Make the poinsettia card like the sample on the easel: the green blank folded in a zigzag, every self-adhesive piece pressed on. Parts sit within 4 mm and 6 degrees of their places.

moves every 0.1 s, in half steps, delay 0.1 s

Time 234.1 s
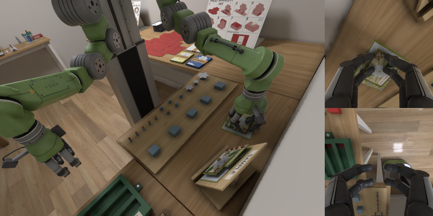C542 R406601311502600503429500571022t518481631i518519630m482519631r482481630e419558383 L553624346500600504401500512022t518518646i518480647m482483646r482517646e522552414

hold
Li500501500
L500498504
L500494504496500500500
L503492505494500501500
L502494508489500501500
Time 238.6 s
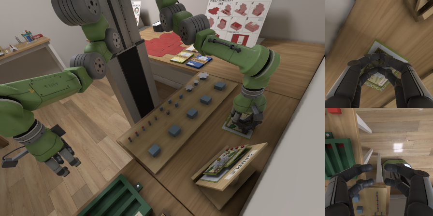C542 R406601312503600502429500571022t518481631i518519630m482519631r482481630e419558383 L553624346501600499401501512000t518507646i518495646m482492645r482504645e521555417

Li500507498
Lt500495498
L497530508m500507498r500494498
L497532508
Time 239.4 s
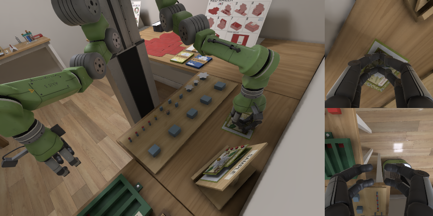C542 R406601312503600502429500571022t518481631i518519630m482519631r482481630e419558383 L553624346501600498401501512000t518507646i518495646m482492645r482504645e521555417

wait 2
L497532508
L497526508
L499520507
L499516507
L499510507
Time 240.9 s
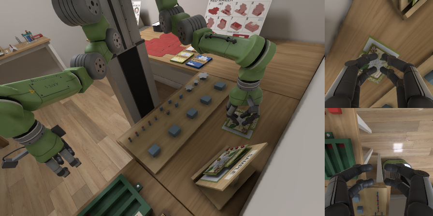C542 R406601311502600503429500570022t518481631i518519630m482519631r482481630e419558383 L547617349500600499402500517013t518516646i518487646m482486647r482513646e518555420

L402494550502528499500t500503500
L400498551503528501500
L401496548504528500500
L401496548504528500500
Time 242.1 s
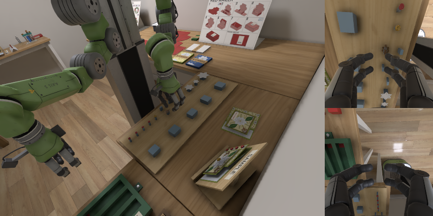C542 R406601311502600503429500571022t518481631i518519630m482519631r482481630e419558383 L488614378503600502427501569026t518521646i518479646m482479646r482521646e492565452

L490500507501502502500
L499500503
hold
hold
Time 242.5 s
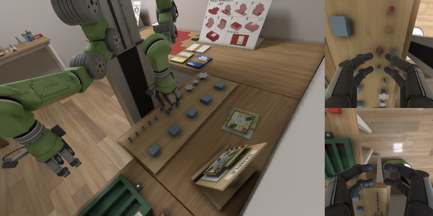C542 R406601311502600503429500571022t518481631i518519630m482519631r482481630e419558383 L485614379503600502429500570026t518521646i518479646m482479646r482521646e491565453

hold
L496510500500502500500
L491520496
L492524497
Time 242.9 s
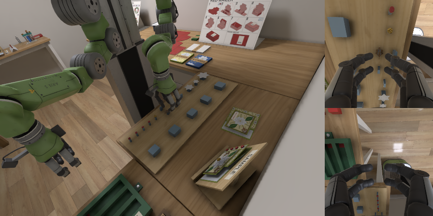C542 R406601311502600502429500571022t518481631i518519630m482519631r482481630e419558383 L485616379502600502429500571026t518521646i518479646m482479646r482521646e491565453

L496522500
L499516503
hold
hold
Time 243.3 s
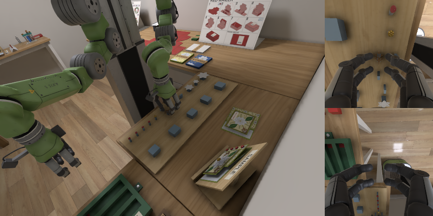C542 R406601311502600503429500571022t518481631i518519630m482519631r482481630e419558383 L484620378503600502429500571026t518521646i518479646m482479646r482521646e491567453

hold
Lt500495500i500505500m500505500r500495500
Lt500490500i500510500m500510500r500489500
Lt500499500i500502500m500502500r500498500
Lt500499500i500501500m500501500r500499500
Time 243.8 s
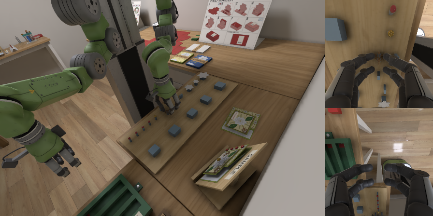C542 R406601311502600503429500571022t518481631i518519630m482519631r482481630e419558383 L484620378502600502429500571015t518515647i518484647m482485647r482515647e491568453

Lm500504500r500497500
Lt500497499i500503499m500503499r500497499
hold
Lt500496500i500505500m500503500r500497500
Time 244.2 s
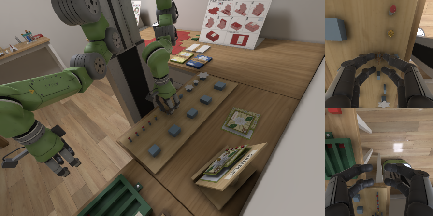C542 R406601311502600503429500571022t518481631i518519630m482519631r482481630e419558383 L484620378502600502429500571015t518515646i518484647m482487646r482513646e491568453

Lt501500500i500501500m500501500r500499500
hold
Li500501499
hold
Lt499499500
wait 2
L501500502i500502499m500501500
L503500501t500498500i500503499r500499500
Lt500498499
L503500501m500501500
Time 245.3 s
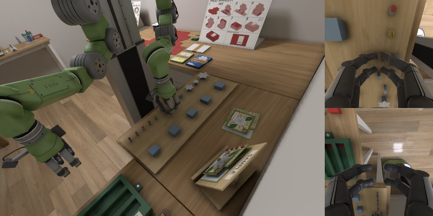C542 R406601311502600503429500571022t518481631i518519630m482519631r482481630e419558383 L484620378502600502429500571015t518516647i518485646m482489646r482512646e491568453

hold
L502498499
Li500501500
hold
Li500501500
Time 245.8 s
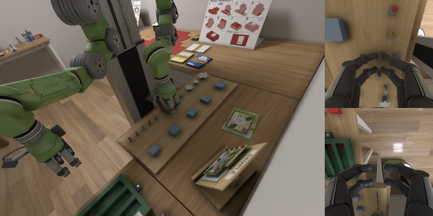C542 R406601311502600503429500571022t518481631i518519630m482519631r482481630e419558383 L484620378502600502430500571014t518517647i518486646m482490646r482511646e491568452

hold
hold
L503498501
hold
L503500501
L502500499
hold
L503498501
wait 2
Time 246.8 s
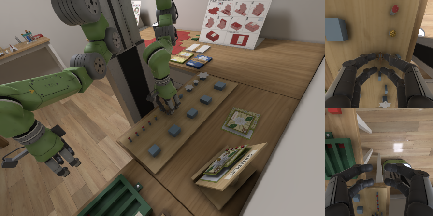C542 R406601311503600502429500571022t518481631i518519630m482519631r482481630e419558383 L485620377502600502430500571015t518517647i518486646m482490646r482511646e491568452

hold
hold
L504498498
hold
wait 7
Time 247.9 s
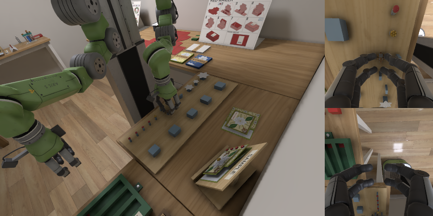C542 R406601311503600502429500571022t518481631i518519630m482519631r482481630e419558383 L485620377502600502430500571016t518518647i518487646m482490646r482511646e491567452

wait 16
L503500501500496500500i500502499m500501499r500498499
L503500501500494500500t500494498
hold
Lm500501500
L501500502500500500500
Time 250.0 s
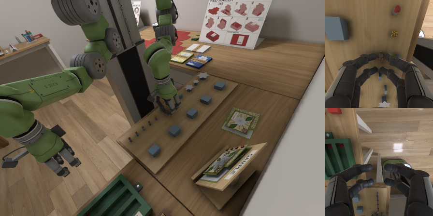C542 R406601311503600502429500571022t518481631i518519630m482519631r482481630e419558383 L485620377502600503428500569014t518518647i518488645m482491645r482509645e491567452

hold
hold
Lt500495499
hold
hold
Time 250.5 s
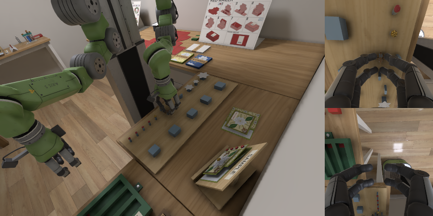C542 R406601311502600503429500571022t518481631i518519630m482519631r482481630e419558383 L485620377502600503428499569014t518518647i518488645m482491645r482509645e491567452

L502496499500496500500t500496499
L502496499499490498500i500501500
L503496501497490499500
hold
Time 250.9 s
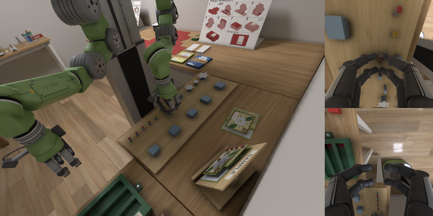C542 R406601311502600503429500571022t518481631i518519630m482519631r482481630e419558383 L485620377502600503426500567012t518516647i518488645m482491645r482509645e491567451

hold
L497498504
L495498507
Lt500497499i500498501m500497501r500502501
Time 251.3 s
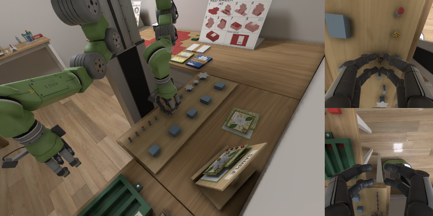C542 R406601311502600503429500571022t518481631i518519630m482519631r482481630e419558383 L485620377502600502425500566011t518516647i518489645m482491645r482509645e491567452

L498500505t500499500i500497501m500495501r500504501
L498500505m500495501r500505501
L498500505t500501500i500498501
L498498505r500502501
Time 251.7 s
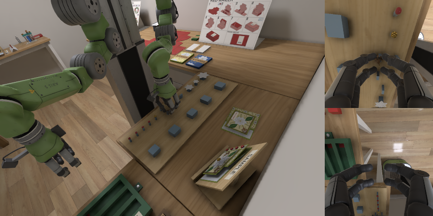C542 R406601311502600503429500571022t518481631i518519630m482519631r482481630e419558383 L484620378502600502424500565010t518514646i518487646m482488646r482512646e491567453

L497498504
hold
hold
hold
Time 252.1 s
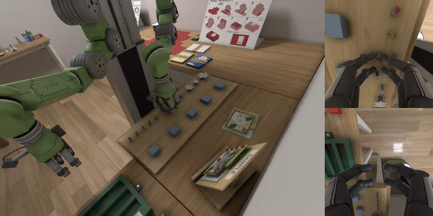C542 R406601311502600503429500571022t518481631i518519630m482519631r482481630e419558383 L484620378502600502424500565013t518515646i518486647m482486646r482514647e491567453

Lt500501500i500499500m500498500r500501500
L500498504
L498498505t500503500i500497500m500497500r500503500
hold
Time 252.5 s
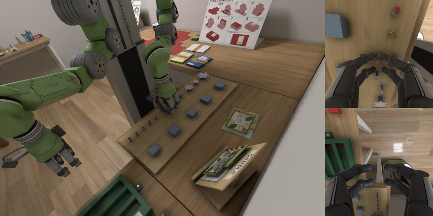C542 R406602311502600503429500571022t518481631i518519630m482519631r482481630e419558383 L484620378502600502424500565014t518515646i518485647m482485646r482515647e491567453

Lt500503500i500496500m500496500r500504500
Lm500497500
Lt500503500i500496500m500496500r500504500
L501500502
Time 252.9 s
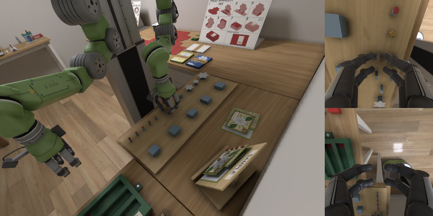C542 R406601311502600503429500571022t518481631i518519630m482519631r482481630e419558383 L484620378502600502424500565020t518518646i518482647m482482646r482518647e491567453

hold
hold
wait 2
L503498505
L506498508500502500500
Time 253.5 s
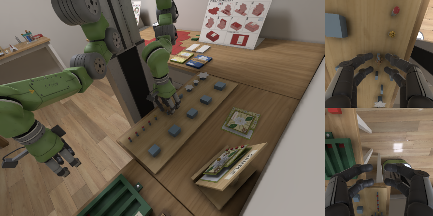C542 R406601311502600503429500571022t518481631i518519630m482519631r482481630e419558383 L484620378502600502424500565025t518521646i518479647m482479646r482521647e491567453

L507500510
L507500510502502499500
hold
hold
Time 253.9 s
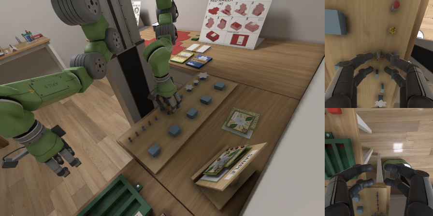C542 R406601311502600503429500571022t518481631i518519630m482519631r482481630e419558383 L485620380503600503425500566025t518521646i518479647m482479646r482521647e492567454

hold
Lt500495500i500506500m500505500r500494500
Lt500490500m500510500
hold
Lt500496500i500506500m500505500r500494500
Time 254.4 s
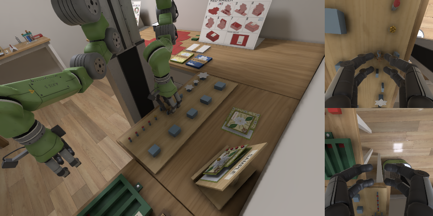C542 R406602311502600503429500571022t518481631i518519630m482519631r482481630e419558383 L485620380503600503425500567018t518516646i518482647m482483647r482518647e491567454

Li500503499r500497499
Lt500500499
Li500503498r500500499
hold
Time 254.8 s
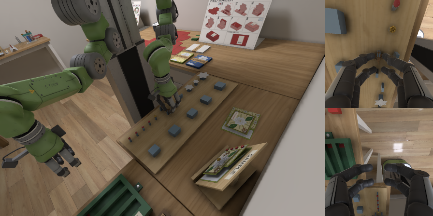C542 R406601311502600503429500571022t518481631i518519630m482519631r482481630e419558383 L485620380503600503425500567014t518514647i518484647m482488646r482513646e492567454

hold
hold
L499496503
L501492502
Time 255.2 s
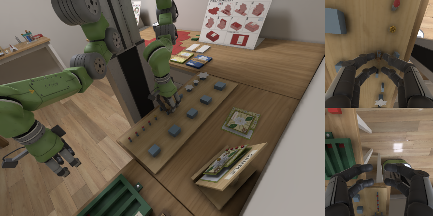C542 R406601311502600503429500571022t518481631i518519630m482519631r482481630e419558383 L485620380503600503425500567014t518515647i518484647m482488647r482513646e492567454

L505478502500504500500
L513466500498510501500
L536474491500538500500
L557490485500568500500
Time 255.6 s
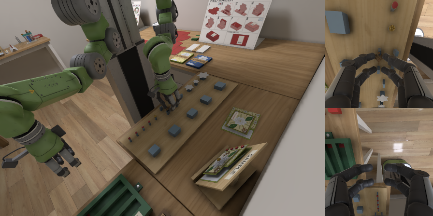C542 R406602311502600503429500571022t518481631i518519630m482519631r482481630e419558383 L487616380503600502428500569014t518515647i518484647m482488647r482513646e492565454

L572500479500582500500
Re500498500 L576502477500586500500e519526475
L576502477500586500500
L575502480499586498500
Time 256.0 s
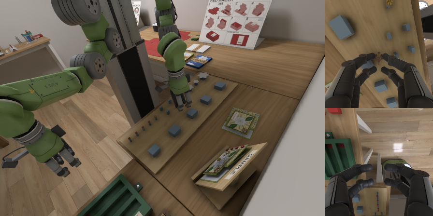C542 R406602311502600502429500571022t518481631i518519630m482519631r482481630e419558383 L501615375503600501476500597014t518515647i518484647m482488647r482513646e495569449

L575502480499586498500
L577504479499586498500
L577504479498586501500
L576502477498586501500
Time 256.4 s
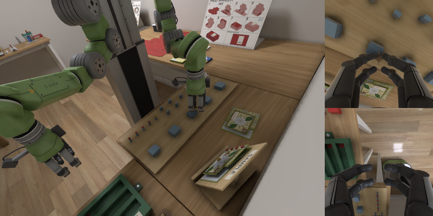C542 R406601311503600502429500571022t518481631i518519630m482519631r482481630e419558383 L517616370503600499538500592014t518515647i518484647m482488647r482513646e500572444

L576502477499586498500
L575502480499586498500
L575502480499586498500
L575502480497586499500
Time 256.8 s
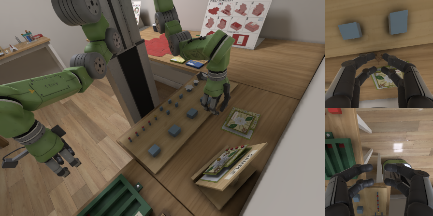C542 R406602311502600502429500571022t518481631i518519630m482519631r482481630e419558383 L534617364501600498586500551014t518515647i518484647m482488647r482513646e508573436

L575502480497586499500
L574502478499582498500
L563502482499570498500
L545500486497552499500
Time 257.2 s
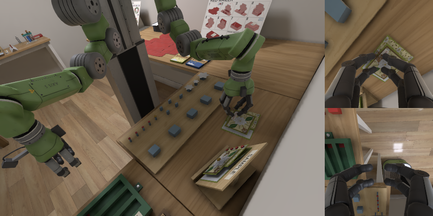C542 R406601311502600502429500571022t518481631i518519630m482519631r482481630e419558383 L550618359499600497600501491014t518515647i518484647m482488647r482513646e517571429

L524498495497530499500
hold
L497498504499502498500
L497500504
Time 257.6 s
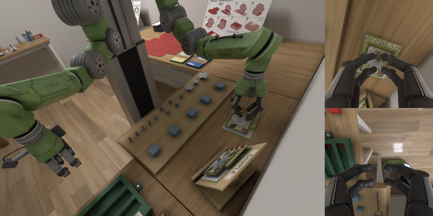C542 R406601311502600503429500571022t518481631i518519630m482519631r482481630e419558383 L557618357498600497594501466014t518515647i518484647m482488647r482513646e521569426

hold
hold
L499508503
L496518502500502500500
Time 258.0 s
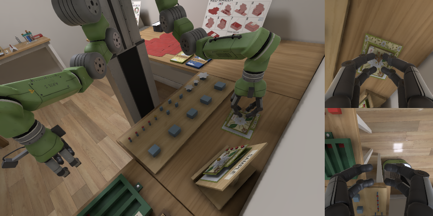C542 R406602311502600503429500571022t518481631i518519630m482519631r482481630e419558383 L556618357499600497594500466014t518515647i518484647m482488647r482513646e521570426

L496522502
L499520503i500501500
Lt500499500
Lt500501500i500499500
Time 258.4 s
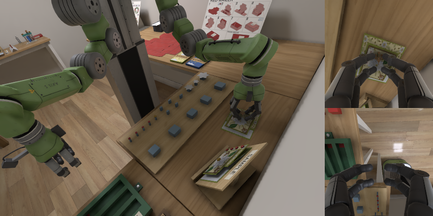C542 R406601311502600503429500571022t518481631i518519630m482519631r482481630e419558383 L556622357498600497594500465014t518515647i518484647m482488647r482513646e521571426

L501498502t500502500i500499500m500498500r500502500
Lt500503500i500498500m500497500r500503500
Lt500503500i500497500m500496500r500503500
Li500499500m500495500r500503500
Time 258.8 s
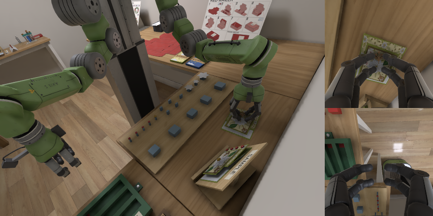C542 R406601311502600503429500571022t518481631i518519630m482519631r482481630e419558383 L556623357498600497594500465017t518516647i518483647m482487647r482515646e521571426

hold
Lr500502501
hold
hold
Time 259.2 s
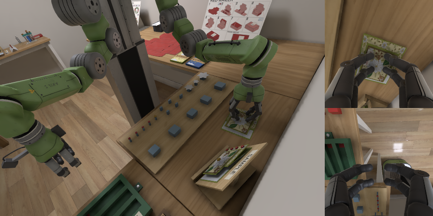C542 R406601311502600503429500571022t518481631i518519630m482519631r482481630e419558383 L556623357498600497594500465021t518519647i518482647m482482647r482518647e521571426

L499496503
L499494503
L497494499
L498496496
hold
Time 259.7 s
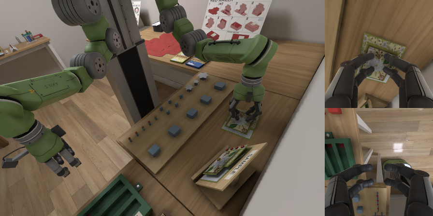C542 R406601311502600503429500571022t518481631i518519630m482519631r482481630e419558383 L556622357499600497594500465021t518519647i518482647m482482647r482518647e521571426

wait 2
Lt500495500i500505500m500505500r500494500
hold
L499500503t500495500i500506500m500505500r500494500
Lt500495500i500506500m500505500r500494500
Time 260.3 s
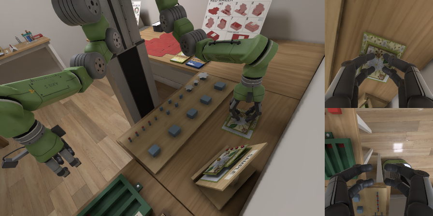C542 R406601311502600503429500571022t518481631i518519630m482519631r482481630e419558383 L556622356498600497594500465014t518515647i518485647m482485647r482515647e521571426

Lt500495500i500506500m500505500r500494500
Lt500495500i500506500m500505500r500494500
Lt500495500i500506500m500505500r500494500
Lt500495500i500505500m500505500
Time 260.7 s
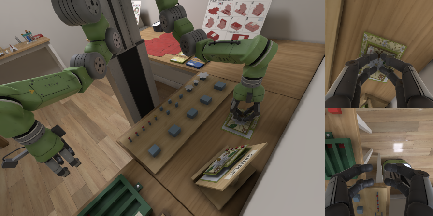C542 R406602311502600503429500571022t518481631i518519630m482519631r482481630e419558383 L556622356498600497594500465002t518509647i518491647m482490647r482508647e521571426

Lt500499499i500503499m500502499r500497499
Lt500495498i500508497m500507497r500492497
hold
Lr500493497
L499502503
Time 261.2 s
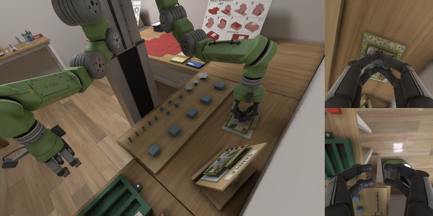C542 R406602311502600503429500571022t518481631i518519630m482519631r482481630e419558383 L556622356498600497594500465000t518507647i518494647m482493647r482505647e521571426

L499508503
L500514504
L498516505
L498518505t500496498i500506497r500495497
